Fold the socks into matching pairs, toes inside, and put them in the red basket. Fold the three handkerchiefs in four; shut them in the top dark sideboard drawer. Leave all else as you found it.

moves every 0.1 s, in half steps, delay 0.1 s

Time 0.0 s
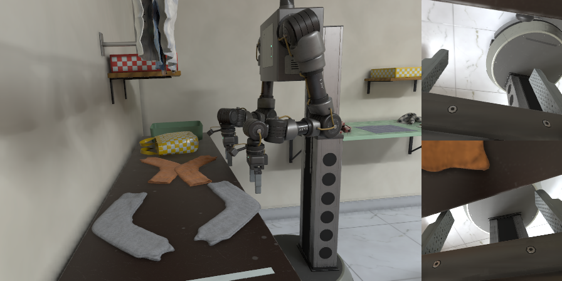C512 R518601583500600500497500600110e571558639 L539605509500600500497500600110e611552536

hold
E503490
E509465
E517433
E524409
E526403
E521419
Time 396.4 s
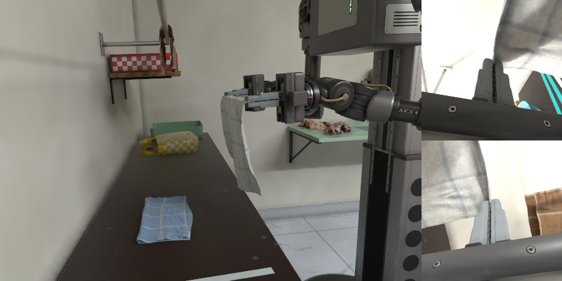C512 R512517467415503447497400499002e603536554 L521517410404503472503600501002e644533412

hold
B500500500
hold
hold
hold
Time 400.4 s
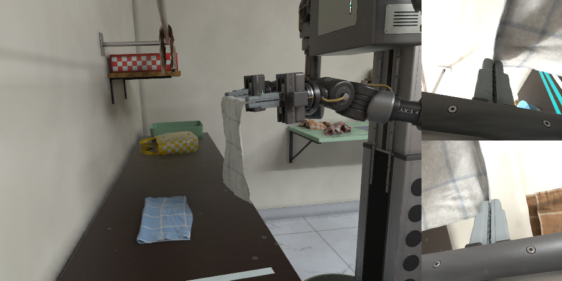C512 R513518467415505447495400499002e603536554 L521518410404505472505600501002e645533412

R528534504501502486500 L525534500502502484500
R526538502502502482500 L521538499502502482500
R520540501502502482500 L517542498502500482500
R510542500502500482500 L509544496502500482500
R502546500502500484500 L503544497502500484500
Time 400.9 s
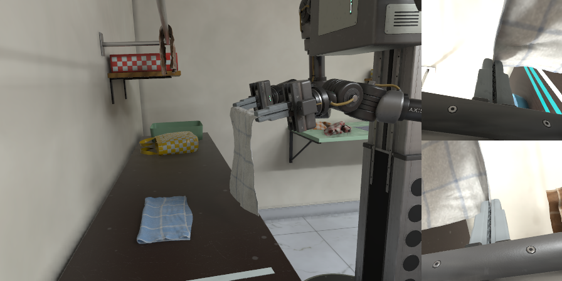C512 R519528467417518448480402498002e610536553 L526528410406520474520598503002e650531411

R496546499503500486500 L497546495501500486500
R494546499503500486500 L495546495501500486500
R492544498503500486500 L493544496501500486500
R490540500501502488500 L490540498501500488500
R486536499500502490500 L486536497501498488500
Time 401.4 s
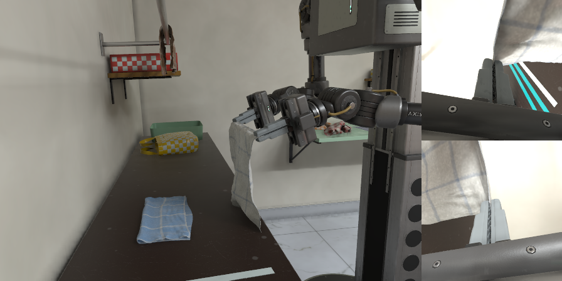C512 R518539466419528448469405496002e609536553 L525539410408531475531595504002e648532410

R480534499502500490500 L481532495502498490500
R472530497502500490500 L474530496502500490500
R466530498502500490500 L468530497502500490500
R464528496500500490500 L465530494500500490500
R462526497502500490500 L460528495500500492500
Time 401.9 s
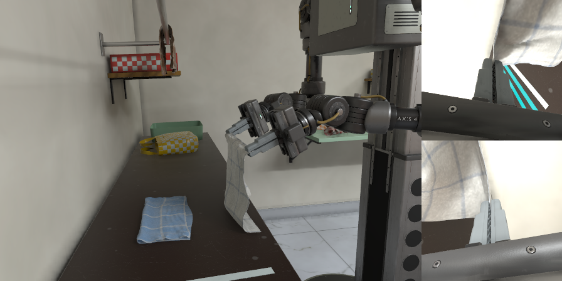C512 R512546466422535448462407495002e604536552 L519546409411538475538592505002e643533410

R460526497502500490500 L460526495500500492500
R460526497502500492500 L460526495502500490500
R462528497500500492500 L462526495502500490500
R462528497500500490500 L462526495502500490500
R464528496502500490500 L465528494500500490500
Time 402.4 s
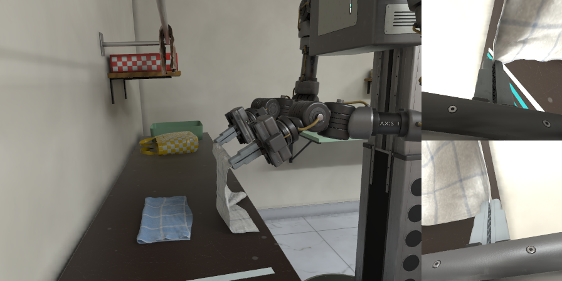C512 R503553464425541449455411495002e596536550 L510553408414545475545589506002e633534409

R466528498502500492500 L466528494500500492500
R467528498502500492500 L468528495502500492500
R467528498502500492500 L468528497502500492500
R466526496502500492500 L466528494502498492500
R466528496502500490500 L468528495500500492500
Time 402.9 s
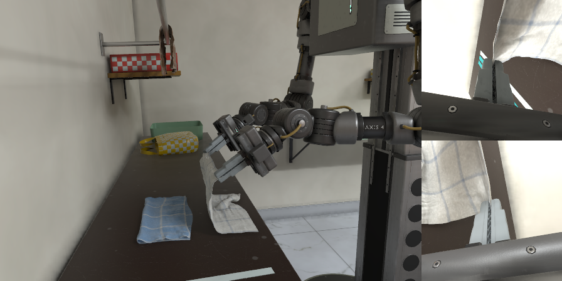C512 R494561463428547449448415493002e587534547 L501561406418552476552585507002e621535409

R466528496502500490500 L468528495500500492500
R467530498502502492500 L468528497500500492500
R467528498500502492500 L468528497502500490500
R469526499500500492500 L468526497502500492500
R472520497502500492500 L474522496502500492500
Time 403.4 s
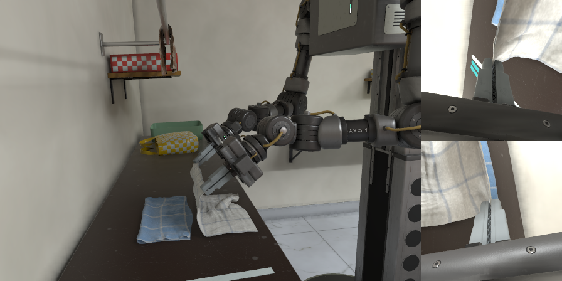C512 R486568462432553450442419493002e579532544 L493568405422558476558581508002e612534410

R480518499 L480518497
R488508499500500498500
hold
R500498502
hold
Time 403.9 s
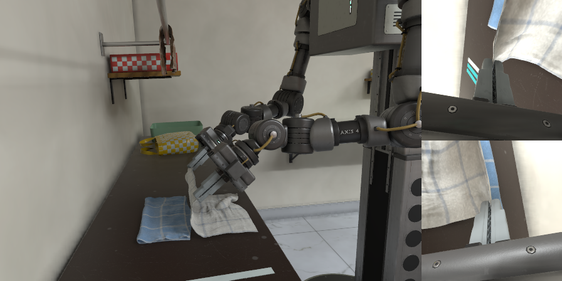C512 R483570462433555450440420493002e576531542 L491570405423559476559580508002e609534410

hold
hold
hold
R508492502502502500500 L508492500
R519482505501504502500 L518482502500502502500
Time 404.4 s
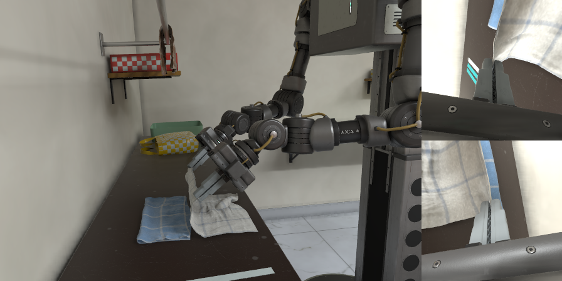C512 R483570462433555450441420492002e577531542 L491570405423559476559580508002e610534410

R532470505503504505500 L530470503501502504500
R542462506503506507500 L540462503503504507500
R544456504504506507500 L545456502503504507500
R544456504504508507500 L544454504503504507500
R542456506504508507500 L542456504503504507500
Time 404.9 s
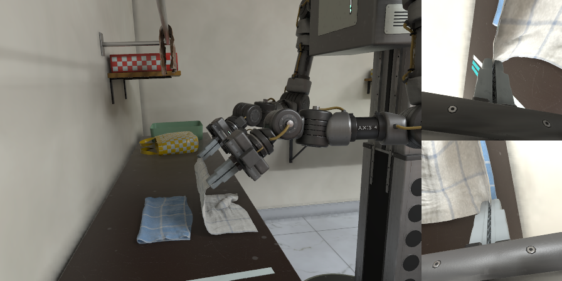C512 R493561463428553455444417493002e585534544 L500561406420556480556583507002e620534406

R541456508503508507500 L544456504501504506500
R543456508503506507500 L544454506501502506500
R543452508503504507500 L544452506501502506500
R544450506501502506500 L542448504501500506500
R540444505 L542444504499500506500
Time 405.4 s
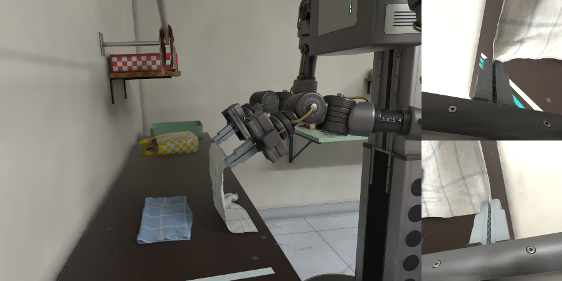C512 R504549465423549458449414493002e593535545 L511549408416552483552585507002e631533403

R539446507499500504500 L540444503
R539444507499500504500 L540444505499500506500
R541452508501502506500 L542450504
R544460506 L546458505499498506500
R548474507501502504500 L548472505
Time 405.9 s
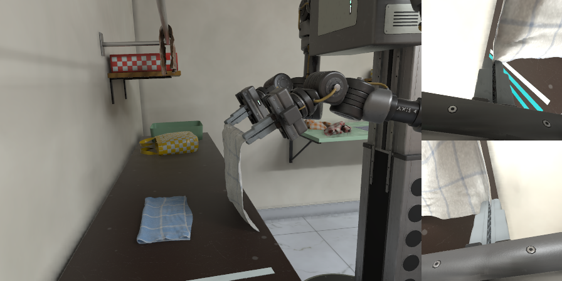C512 R514536466422546458452413494002e600535542 L521536409414549482548587506002e640533406

R552484508 L554484507
R561494510500500500500 L562494506
R568498510500500498500 L568500508500500498500
R564502509501500496500 L564502507501500496500
R552504508501502496500 L552506504501500494500
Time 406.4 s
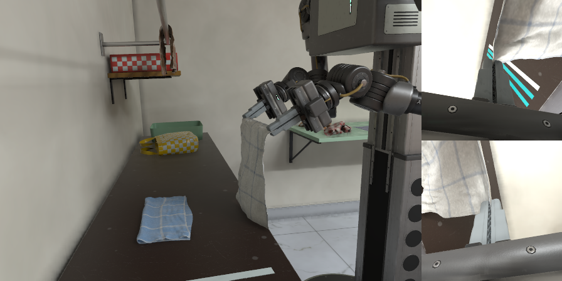C512 R529535468422547458451413493002e614535541 L537535411415549482549587506002e655530411

R532516505501502494500 L533518502499498494500
R518532504502502492500 L516532502500498492500
R508554502500500492500 L508554500500500492500
R503568503500500492500 L506566499502500492500
R502566500501500494500 L506566499501500494500
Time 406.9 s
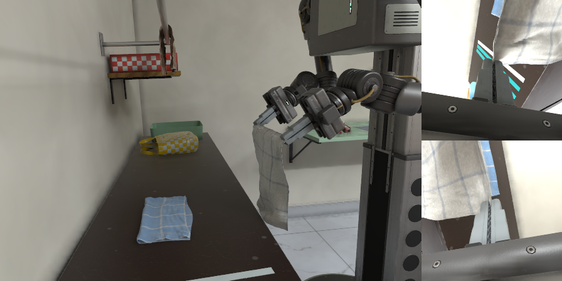C512 R534542469424551459447415493002e619535543 L542542412417553482553584507002e660528412

R502554500501500494500 L502554499501500496500
R501532502 L500532498
L500514500500500498500
R498504501
R498502501
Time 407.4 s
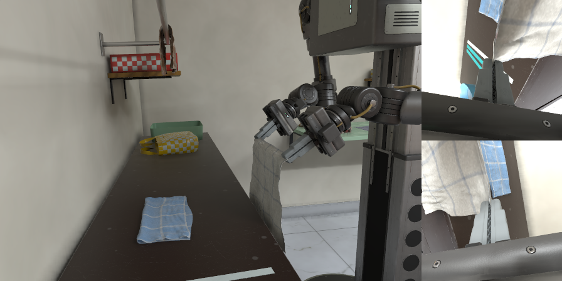C512 R535551469426553459444417493002e617535549 L542551412419556483555583507002e661527407

hold
hold
hold
hold
hold
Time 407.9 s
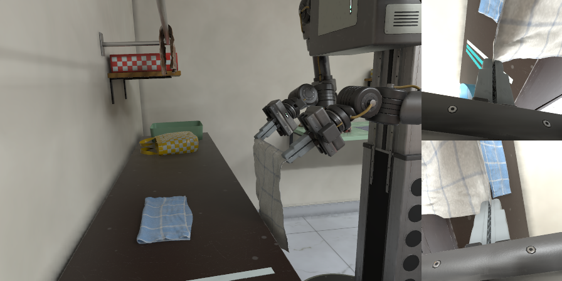C512 R535551469426553459444417493002e617535549 L542551412419556483555583507002e661527407

hold
hold
hold
hold
hold
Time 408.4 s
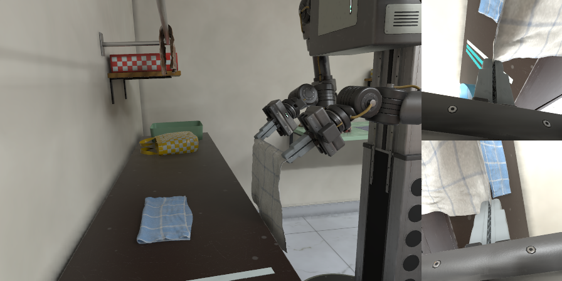C512 R535551469426553459444417493002e617535549 L542551412419556483555583507002e661527407

hold
hold
hold
hold
R491504502 L492504498
R482508500 L482508498
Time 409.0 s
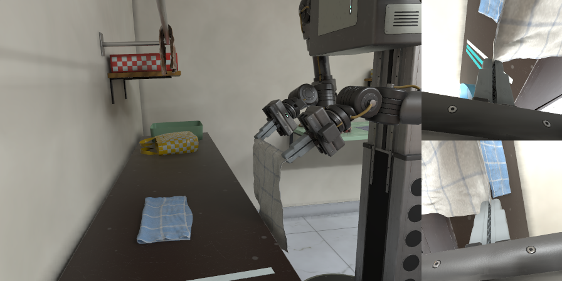C512 R535551469426553459444417493002e617536549 L542551412419556483555583507002e661527407

R472514497 L470512495
R464518496 L463516493
R460520497500500498500 L461518493500500498500
R458518496 L460518495
R458518496500500498500 L460518495
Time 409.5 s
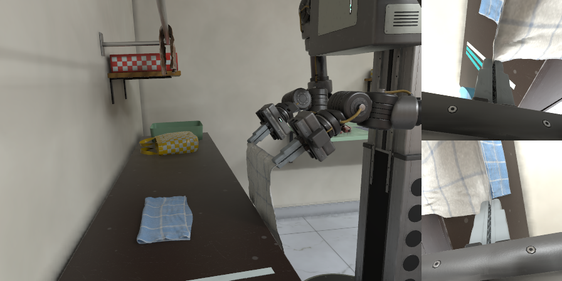C512 R527555468426553459444417493002e609536549 L535555411419556483556583507002e653529405

R460518497 L460520495499500498500
R460518497500500498500 L460518495
R458518496 L458518494
R458520496500500498500 L460520495500500498500
R460520497 L460520495
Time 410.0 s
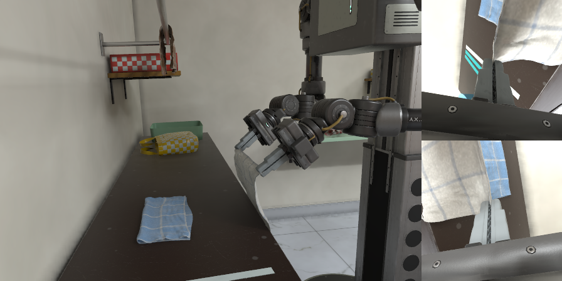C512 R518559466427554459443418493002e601536549 L525559410420557483557582507002e643532404

R462520497500500498500 L461518493501500496500
R460518497 L461520493
R458518496501500496500 L461520493
R458520496 L458520494500498498500
R458518496 L458518494
